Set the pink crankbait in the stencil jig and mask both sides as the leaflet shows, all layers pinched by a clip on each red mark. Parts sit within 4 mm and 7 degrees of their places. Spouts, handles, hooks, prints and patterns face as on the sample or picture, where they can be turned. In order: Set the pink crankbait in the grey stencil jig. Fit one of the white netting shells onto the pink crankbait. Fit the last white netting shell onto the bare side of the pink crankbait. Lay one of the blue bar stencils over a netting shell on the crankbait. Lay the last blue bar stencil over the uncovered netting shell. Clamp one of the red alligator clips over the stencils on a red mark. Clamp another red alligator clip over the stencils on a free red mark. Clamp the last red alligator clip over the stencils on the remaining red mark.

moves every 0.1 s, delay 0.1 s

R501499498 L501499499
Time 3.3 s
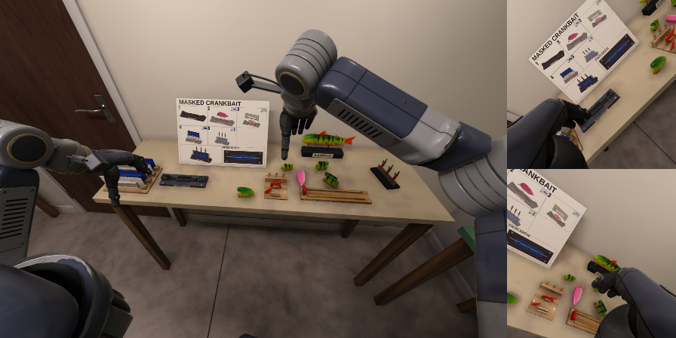C543 R523570356500600500525500597096t515488623i521606624m504606625r487607622l472604602e583544296 L421593338500600500474500403096t515512623i521394624m504394625r487393622l472396602e389598266

B503500505
B511501517
B522502533
L500501502 B532504548
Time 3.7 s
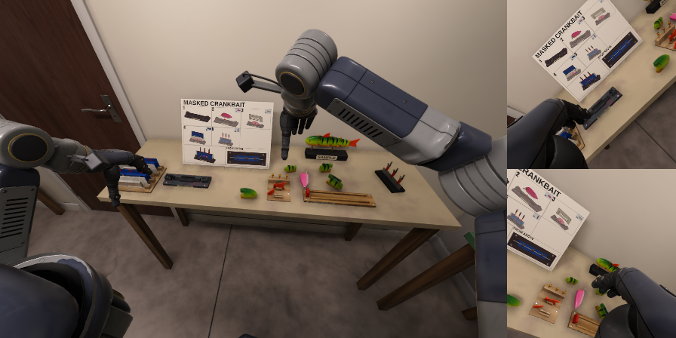C542 R523570357500600500525500597096t515488623i521606624m504606625r487607622l472604602e584544296 L421592338500600500474500403096t515512623i521394624m504394625r487393622l472396602e390598268

B540505559
B544506565
B544506567
B541505564
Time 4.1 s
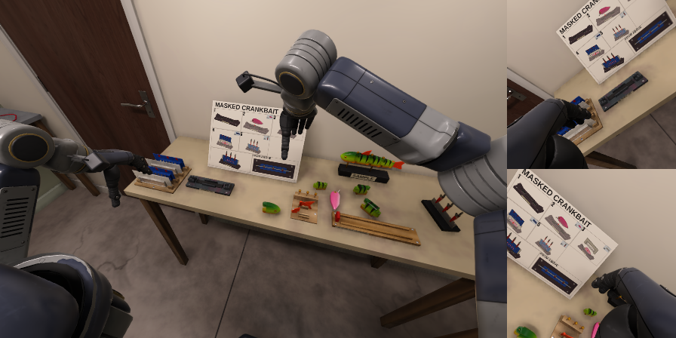C543 R523570356500600499525501597096t515488623i521606624m504606625r487607622l472604602e584544291 L421593338500600500474500403096t515512623i521394624m504394625r487393622l472396602e390598266

B536504556
B529503544
B519502529
B508501513
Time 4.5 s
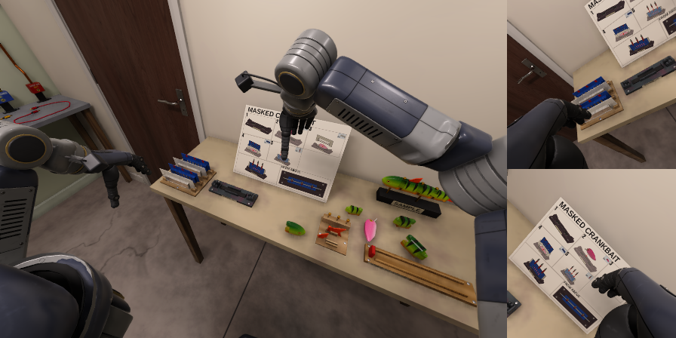C543 R523570355500600500525500597096t515488623i521606624m504606625r487607622l472604602e584544293 L421593337500600500474500403096t515512623i521394624m504394625r487393622l472396602e390598265

hold
hold
R501499498
hold
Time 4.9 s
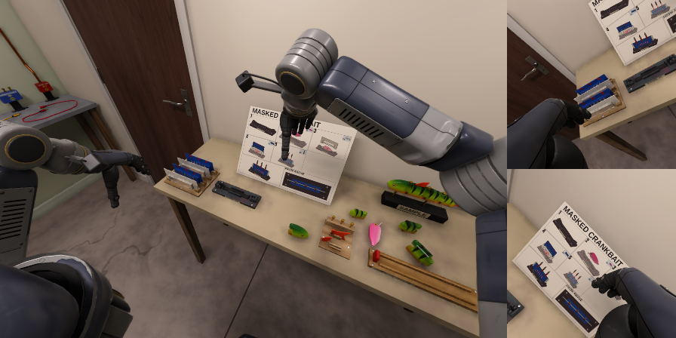C542 R523570356500600500525500597096t515488623i521606624m504606625r487607622l472604602e584544297 L421593337500600500474500403096t515512623i521394624m504394625r487393622l472396602e389598266

hold
hold
hold
hold
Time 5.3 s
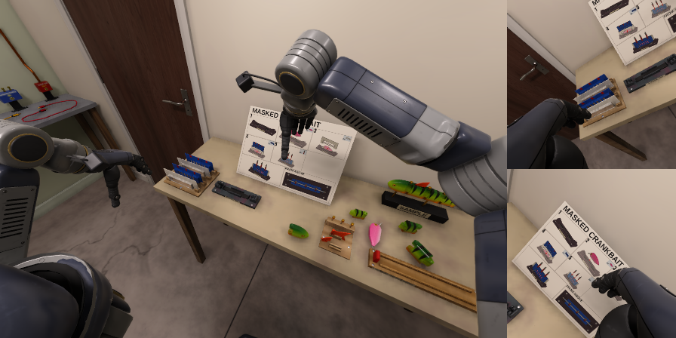C543 R523570356500600500525500597096t515488623i521606624m504606625r487607622l472604602e583544296 L421593338500600500474500403096t515512623i521394624m504394625r487393622l472396602e389598265

hold
hold
Rr500499500
Ri501500500m501500500r500482501l500495503
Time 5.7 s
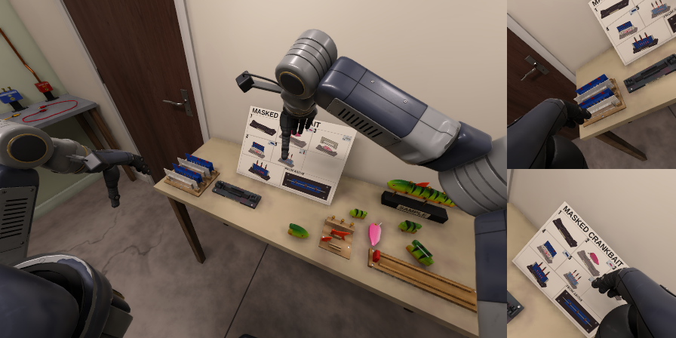C543 R523570356500600500525500597096t515488623i521606624m504606625r487607622l472604602e583544296 L421593338500600500474500403096t515512623i521394624m504394625r487393622l472396602e389598266

Ri502500500r501452490l503467506
Ri502500500m502500500r502438461l507440489
Rr502458450l507444459
Rr501485463l502473455
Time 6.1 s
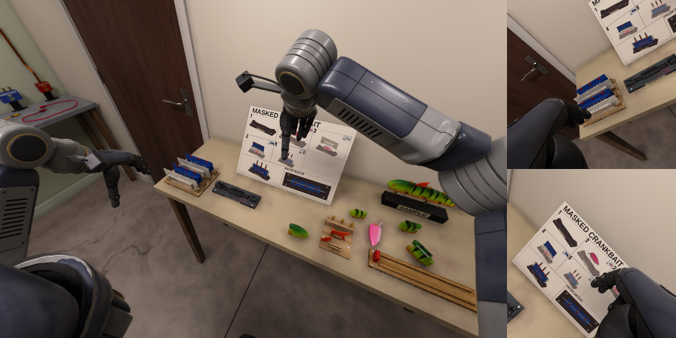C543 R523570356500600500525500597096t515488623i523605624m506606625r489546596l477553600e583544296 L421593338500600500474500403096t515512623i521394624m504394625r487393622l472396602e389598266

Rr501499482l501495474
Rl500501493
Rr500500495l501500498
Rr500500498l501500498 Lr500501500
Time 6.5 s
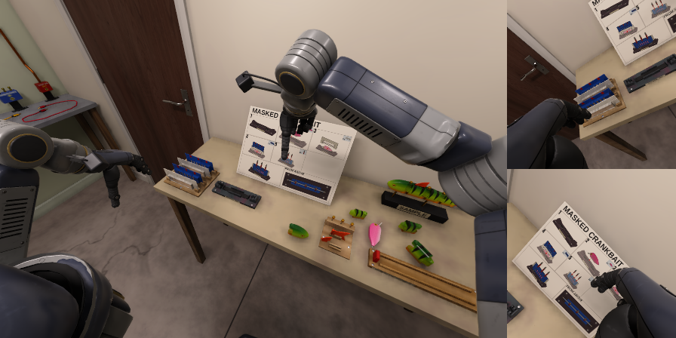C543 R523570356500600500525500597096t515488623i523606624m506606625r490540568l478538563e583544296 L421593338500600500474500403096t515512623i521394624m504394625r487393622l472396602e389598266

Rl501500498 Li501500500m501500500r500518501l500505503
Rl500500498 Li502500500r501548490l503533506
Li502500500m502500500r502562461l507560489
Lr502542450l507556459
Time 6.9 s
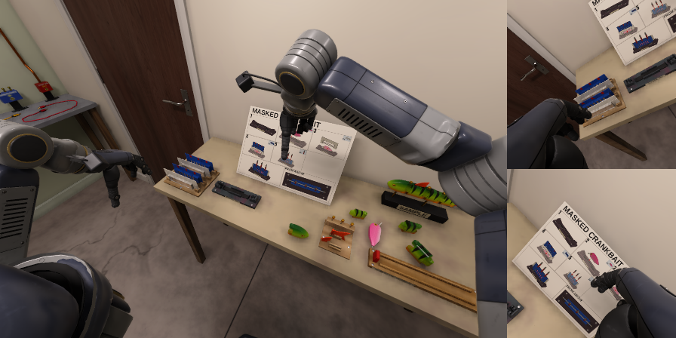C543 R523570356500600500525500597096t515488623i523606624m506606625r490540567l479538561e583544296 L421593338500600500474500403096t515512623i523395624m505394625r488431617l474419609e389598266

Rl500501499 Lr501516460l502527455
Lr501502482l501505474
hold
R502500498t500503501i500494501m500497500 L502499499t500497501i500506501m500503500r500500497l501499495
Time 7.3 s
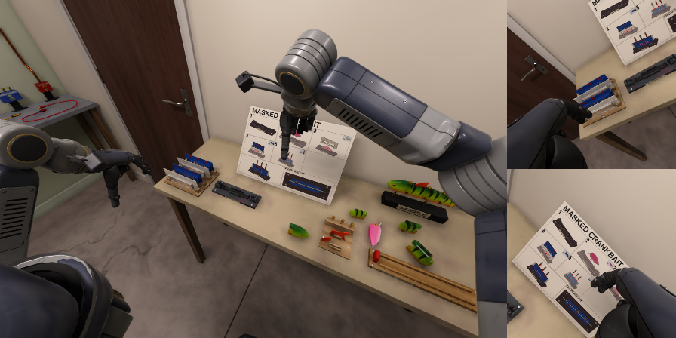C543 R523570356500600500525500597096t515488623i523606624m506606625r490540567l479539560e583544296 L421593338500600500474500403096t515512623i523394624m506394625r490460568l478462564e389598266

R509505497500496500500t500511501i500485501m500488500 L511501499502504499500t500489501i500515501m500512500
R518512496500492499500t500512501i501486501m500488500 L523503500504508497500t500489501i501514501m500512500l500499497
R531521494500488498500t500512500i501489500m500488500 L538504501505513496500t500488500i501511500m500512500
R541528493500484498500t500511500i500489500m500488500 L549506502507518495500t500489500i500511500m500512500
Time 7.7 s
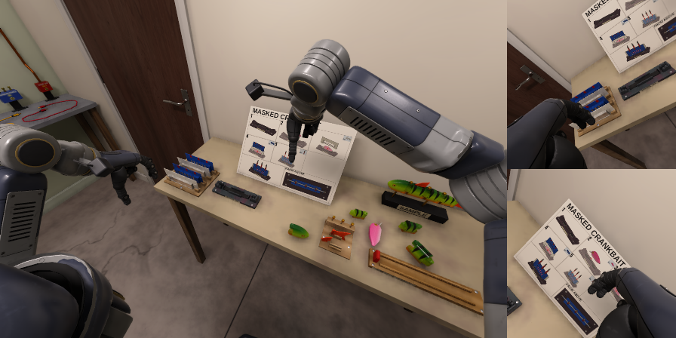C543 R529574355502600500517500599078t515499624i524591626m506595625r490540567l479539560e588547295 L428594338503600503466504406079t515501624i524409626m506405625r490460566l479461560e391600267

R545531492500482498500t500513500i500491500m500488500e545527472 L553507503507520493500t500488500i500511500m500512500e516519509
R544531492500481498500t500506500i500496500m500495500e541526469 L553508502507519492500t500487500i500511500m500512500e517518509
R543530492500481497500t500504500i500498500m500495500e536528467 L552508502507519491500t500489500i500512500m500512500e519518510
R542531492500482497500i500498500m500498500r500500499e531531465 L552508503506520491500t500490500i500506500m500512500
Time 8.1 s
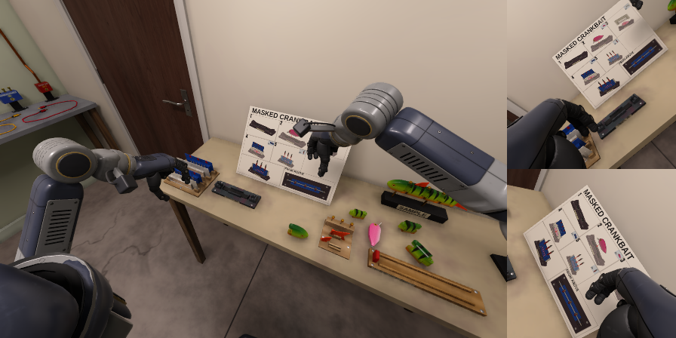C543 R547588353505600500490500599056t515511624i524581626m506583625r490540567l479539560e607558283 L451597340516598511442518421050t515486624i524423626m506421625r490460566l478461560e397608271

R543531492501482497500t500511499i499494499m500494499r500500498l500500498e526530464 L552508504505520491500t500491500i500505500m500505500
R544531492501481498500t500502500i500499500m500499500r500500499l501500500e522528463 L553508503505519491500t500497500m500504500
R544531492501481498500i500502500r500500501l500500501e517527465 L552508503504519490500t500497500
R544531492501482497500r500500501e512525468 L552508504503519490500t500496499i500504499m500503499
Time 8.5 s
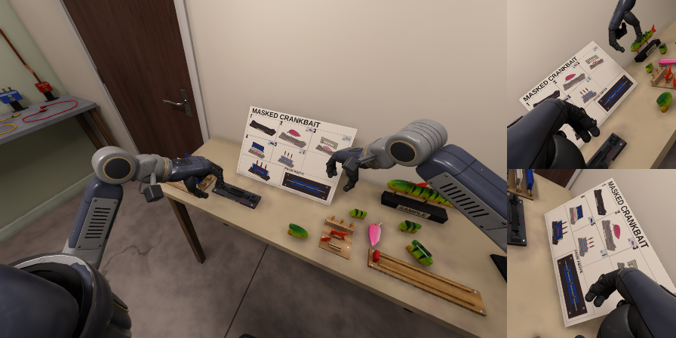C543 R566602350508600503463500593047t515516624i523578625m506579625r490540565l479539559e619571267 L474601342532594511425533443033t515478625i524430626m506429625r490460566l478461560e406614277

R543531491501482497500e508523471 L552508505503519489500t500498500i500501500m500501500
R543530492502481497500 L552508505502519489500
R544531492502481497500 L551509505501519490500
R544531492502481498500 L552509505500520490500
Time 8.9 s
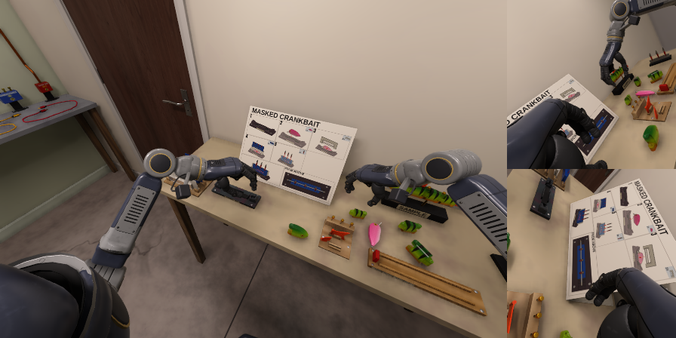C543 R586615347510599508438500579051t515514624i524580625m506580625r490540566l478539560e623582254 L498604345548587502417546468030t515476624i524431626m506431625r490460566l478461560e414617285

R543531492502481498500 L552508505499520489500
R542530492502482498500e498509495 L552508505499519489500
R534524493502485498500 L552508506499518489500
R525517494502489498500 L551508506498518490500
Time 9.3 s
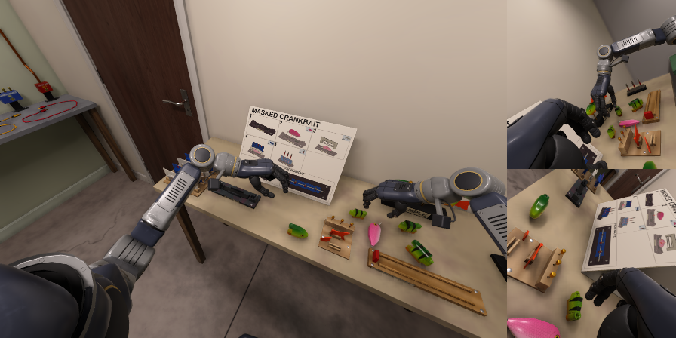C543 R604629344509599514420499560051t515514624i524580625m506580625r490540566l478539560e622589248 L522608347559579484420559492030t515476624i524431626m506431625r490460566l478461560e426616298

R513509496501493498500 L542507504498516492500e535485529
L530505503498511494500e527486521
L515502501499505497500
hold
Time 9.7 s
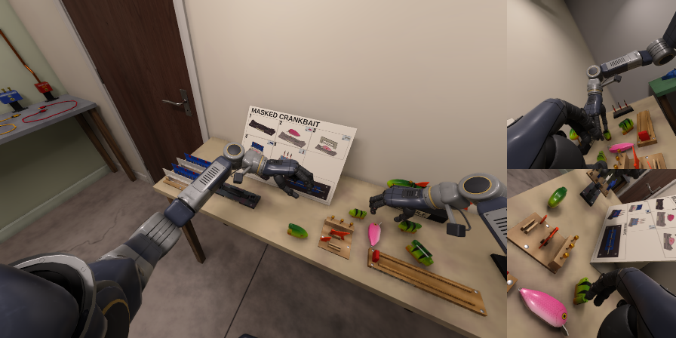C543 R609633343510598516415500553051t515514624i524580625m506580625r490540566l478539560e621590248 L538611348563571468426567506030t515476624i524431626m506431625r490460566l478461560e440610310

L498499499500500499500
hold
hold
hold
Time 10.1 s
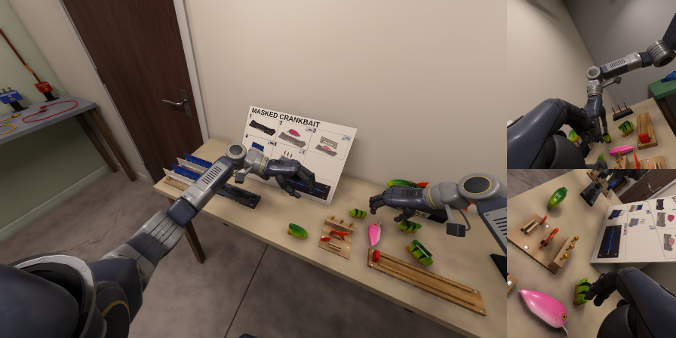C543 R609632343510598516415500553051t515514624i524580625m506580625r490540566l478539560e621590248 L539611348563571468427568506030t515476624i524431626m506431625r490460566l478461560e442610311

hold
hold
R498498499 L498499498
hold
hold
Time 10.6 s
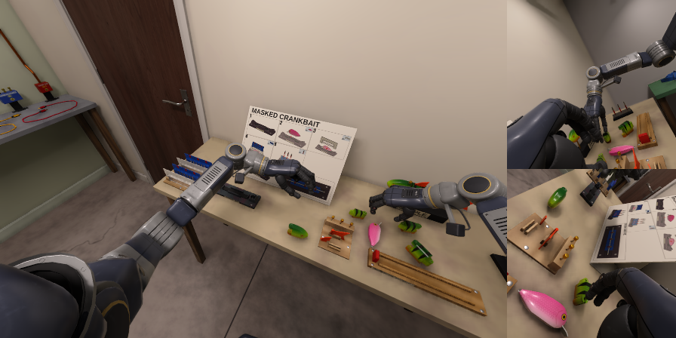C543 R609632343510598516415500553051t515514624i524580625m506580625r490540566l478539560e621590248 L539611348563571468427568506030t515476624i524431626m506431625r490460566l478461560e442610311

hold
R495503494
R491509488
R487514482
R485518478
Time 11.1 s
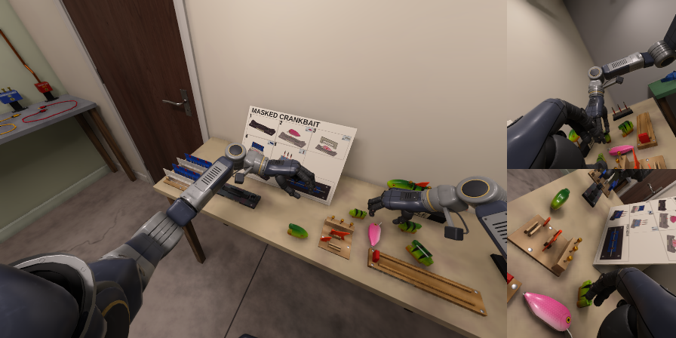C543 R607634341510598516415500553051t515514624i524580625m506580625r490540566l478539560e621592246 L539611348563571468427568506030t515476624i524431626m506431625r490460566l478461560e442610311

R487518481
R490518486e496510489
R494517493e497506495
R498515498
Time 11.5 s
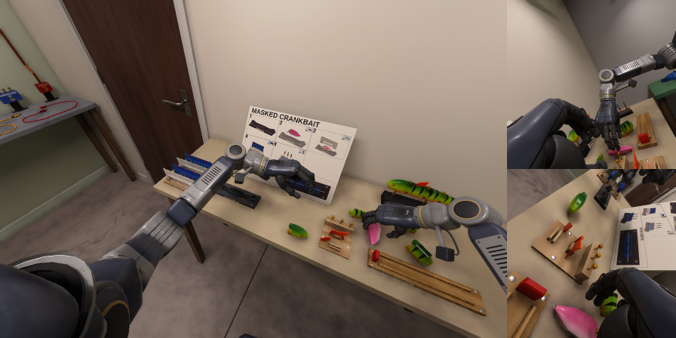C543 R602642333510598516415500553051t515514624i524580625m506580625r490540566l478539560e619599238 L539611348563571468427568506030t515476624i524431626m506431625r490460566l478461560e442610311

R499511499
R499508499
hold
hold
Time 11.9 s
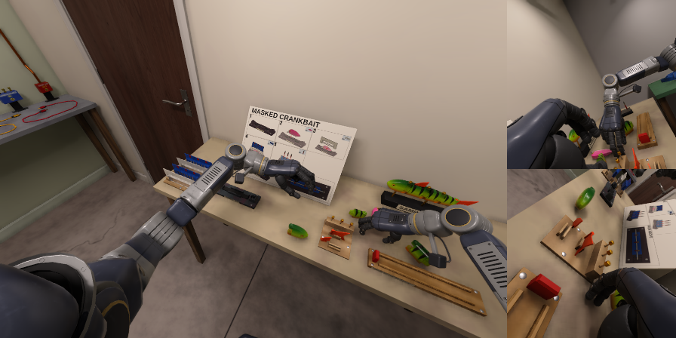C543 R602648333510598516415500553051t515514624i524580625m506580625r490540566l478539560e618601237 L539611348563571468427568506030t515476624i524431626m506431625r490460566l478461560e442610311

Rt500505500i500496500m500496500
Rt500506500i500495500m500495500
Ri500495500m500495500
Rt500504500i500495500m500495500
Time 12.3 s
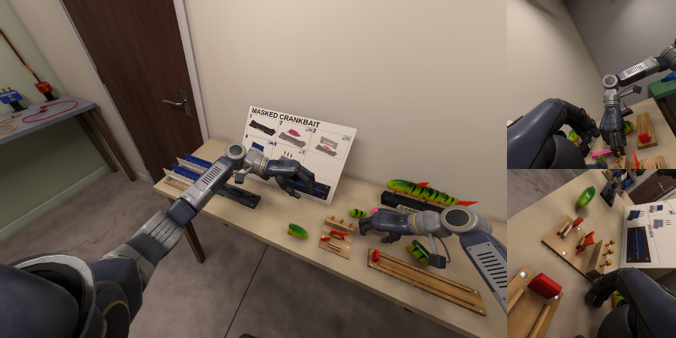C543 R602648333510598516415500553043t515518625i523577625m506576625r490540566l478539560e618601237 L539611348563571468427568506030t515476624i524431626m506431625r490460566l478461560e442610311

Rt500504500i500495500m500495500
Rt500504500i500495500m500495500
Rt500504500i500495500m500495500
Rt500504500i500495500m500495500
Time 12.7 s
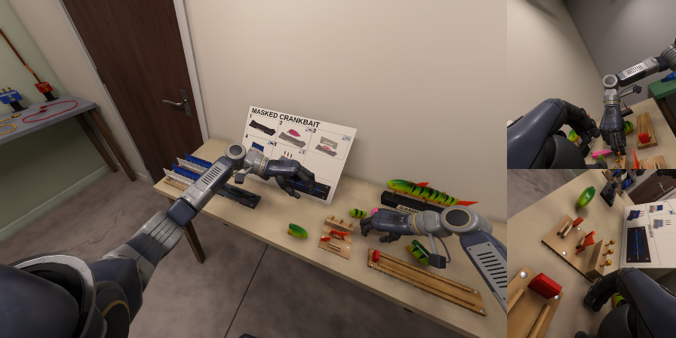C543 R602648333510598516415500553033t515523625i523572626m506570625r490540566l478539560e618601237 L539611348563571468427568506030t515476624i524431626m506431625r490460566l478461560e442610311

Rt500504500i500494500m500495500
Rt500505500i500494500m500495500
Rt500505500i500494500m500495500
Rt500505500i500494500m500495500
